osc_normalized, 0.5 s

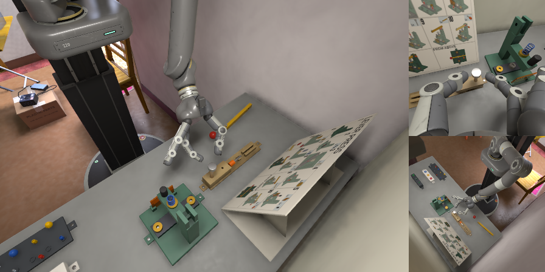R 560 164 131, 78 -20 -59, -25 -97 0, 37, tips 0 -31 175, 30 125 157, 0 29 178, -30 125 157. Camera 860 -82 667, -51 39 -76, 61 79 0

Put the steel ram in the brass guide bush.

[0.036, -0.007, -0.054, 0.000, 0.000, 0.000, 0.52, 0.000, 0.000, 0.000, 0.000, 0.000, 0.000, 0.000, 0.000, 0.000, 0.000, 0.000, 0.000]
